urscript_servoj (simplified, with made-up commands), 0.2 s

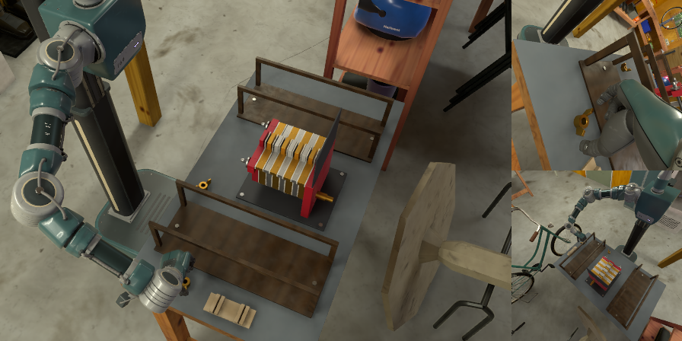R joints 69 66 -98 65 132 -80 -146, 461 -390 847, 22 16 -96, -60 80 0, 45, tips 15 5 125, 15 88 125, 6 43 75, -10 40 66, -22 39 60. Torso joints 747. Base. Camera 833 -763 2048, -23 52 -82, 91 41 0
servoj([1.2099, 1.1481, -1.7052, 1.1320, 2.2998, -1.3879, -2.5546])
rq_move(136)
set_thumb([0.015, 0.005, 0.125])
set_index([0.015, 0.088, 0.125])
set_middle([0.006, 0.043, 0.075])
set_ring([-0.010, 0.040, 0.066])
set_little([-0.022, 0.039, 0.060])
set_torso([0.747])
set_base([0.000, 0.000, 0.0000])

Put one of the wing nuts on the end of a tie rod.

servoj([1.1963, 1.1393, -1.7030, 1.1192, 2.3008, -1.3799, -2.5640])
rq_move(135)
set_thumb([0.015, 0.006, 0.125])
set_little([-0.021, 0.039, 0.059])
